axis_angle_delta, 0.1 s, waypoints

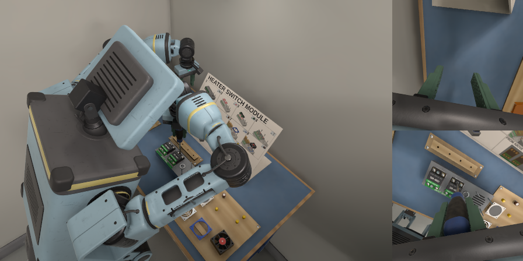R 384 6 199, 1 1 -100, 77 -64 1, 29. L 600 317 125, 0 0 -100, -100 0 0, 51. Base. Camera 79 -553 973, 36 53 -76, 85 -53 4

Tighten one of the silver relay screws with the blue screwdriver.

right position: -0.1 0.2 -0.3; rotation: 0.01 0.02 -1.00 29.0; gripper: 0.0
left position: 0.0 0.0 0.1; rotation: -0.73 -0.68 0.02 0.4
base: 0.0 0.1 0.0
